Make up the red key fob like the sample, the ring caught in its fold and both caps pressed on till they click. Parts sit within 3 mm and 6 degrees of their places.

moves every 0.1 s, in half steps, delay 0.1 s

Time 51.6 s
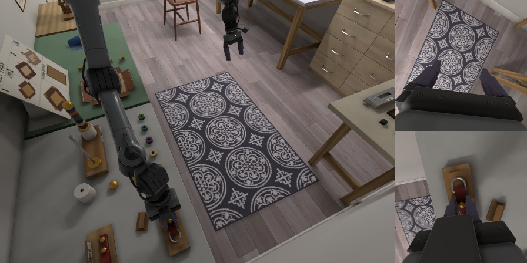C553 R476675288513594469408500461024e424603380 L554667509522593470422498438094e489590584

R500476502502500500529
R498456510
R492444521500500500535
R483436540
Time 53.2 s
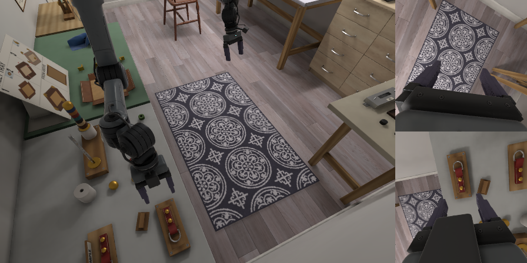C553 R470653303513594469408500461070e423612397 L554667509522593470422498438094e489590584

R518550469500500500480
R521562461
R524568457500500500489
R520560465
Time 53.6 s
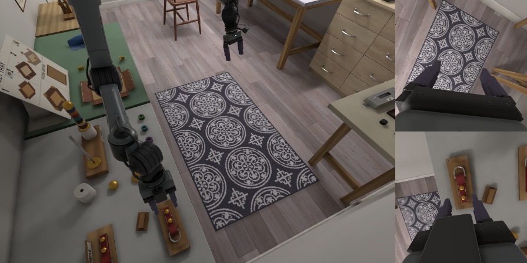C553 R474666295513595470408500461047e421607387 L554667509522593470422498438094e489590584

R512548476500500500500
R506540489
R503534496
R504522501
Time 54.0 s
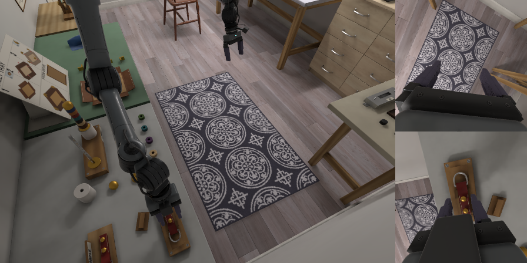C553 R476675291513595470408500461047e423604382 L554667509522593470422498438094e489590584

R506510503
R508502503
R506500503
R504500501
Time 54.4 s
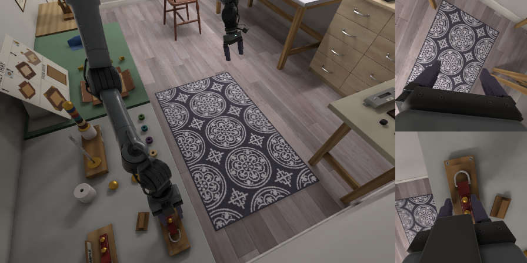C553 R477676292513595470408500461047e424604382 L554667509522593470422498438094e489590584

hold
R498498498
R494496497
hold
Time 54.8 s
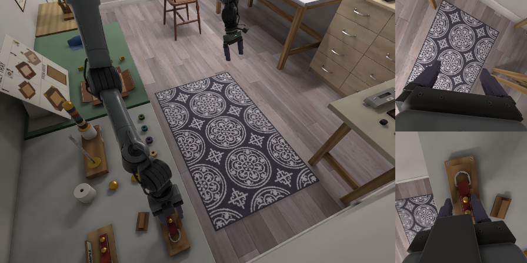C553 R477676291513595470408500461047e423604382 L554667509522593470422498438094e489590584

R496500499
hold
hold
R500488500
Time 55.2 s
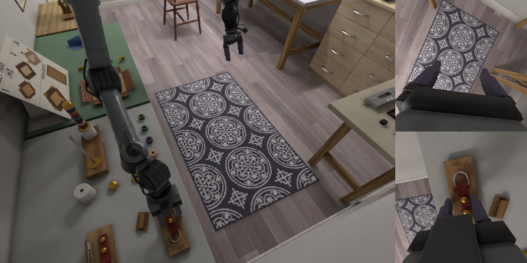C553 R477676291513595470408500461047e423604382 L554667509522593470422498438094e489590584

R500474502500500500506
R496458509
R492444521500500500515
R485438540
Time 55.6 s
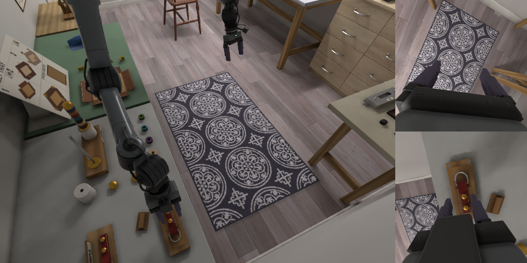C553 R476669293513594470408500461047e423605384 L554667509522593470422498438094e489590584

R478436553500500500517
R476442557
R477450547
R486464532
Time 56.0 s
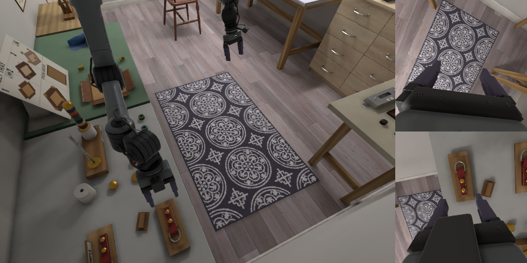C553 R471655304513594469408500461068e421611396 L554667509521593470422498438094e489590584

R492478521
hold
R500498502502500500503
R500500500
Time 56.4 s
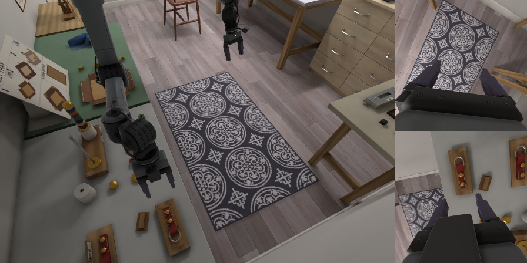C553 R470651307513594470408500461068e423613401 L554667509521593470422498438094e489590584

hold
hold
hold
hold
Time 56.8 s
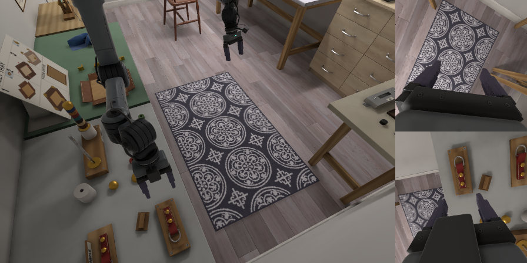C553 R470651308513595470408500461071e424613401 L554667509522593470422498438094e489590584

hold
hold
hold
hold
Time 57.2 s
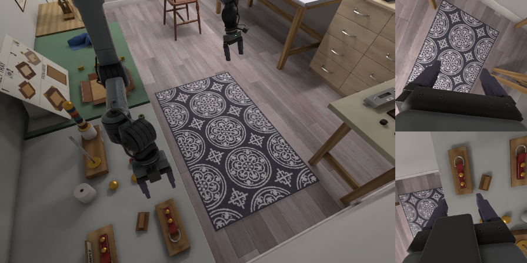C553 R470651308513595470408500461071e424613401 L554667509522593470422498438094e489590584

hold
hold
hold
hold
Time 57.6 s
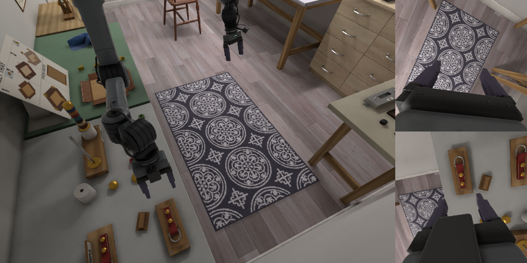C553 R470651308513595470408500461071e424613401 L554667509522593470422498438094e489590584

done
